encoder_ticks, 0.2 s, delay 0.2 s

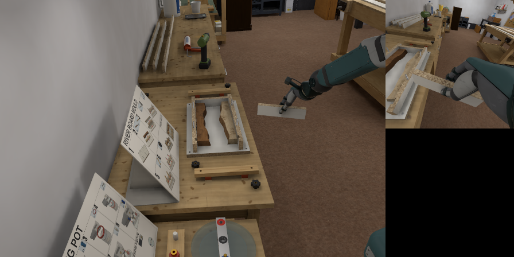R joints -15 45 84 6 46, 744 215 138, 14 48 -87, 94 -34 -4, 12, tips 15 30 124, 23 57 126, 6 58 125. Torso joints 714. Base. Camera -277 538 732, 84 3 -54, -1 -100 -7
1882,2562,3006,2120,2566,12,15,30,124,23,57,126,6,58,125,714,0,0,2048

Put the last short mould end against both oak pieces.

1882,2555,3016,2117,2566,1,20,58,114,20,39,118,5,50,122,714,37,0,2047
